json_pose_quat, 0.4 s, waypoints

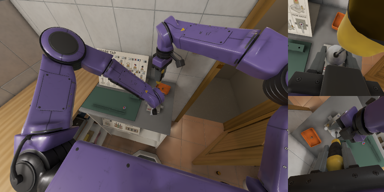R 508 31 306, 0 1 -100, -89 45 0, 30. L 507 33 150, 67 -1 -74, -1 -100 0, 47. Base. Head 14 54. Camera 120 18 661, 56 14 -81, 25 -97 0
{"right": {"position": [0.508, 0.031, 0.306], "rotation": [0.003, -0.523, 0.853, 0.004], "gripper": 0.030}, "left": {"position": [0.507, 0.033, 0.150], "rotation": [0.001, 0.933, -0.006, 0.359], "gripper": 0.047}, "base": [0.000, 0.000, 0.000], "head": [0.248, 0.951]}

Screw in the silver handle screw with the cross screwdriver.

{"right": {"position": [0.509, 0.031, 0.312], "rotation": [0.003, -0.821, 0.570, 0.001], "gripper": 0.020}, "left": {"position": [0.507, 0.033, 0.151], "rotation": [0.001, 0.934, -0.006, 0.358], "gripper": 0.036}, "head": [0.246, 0.950]}
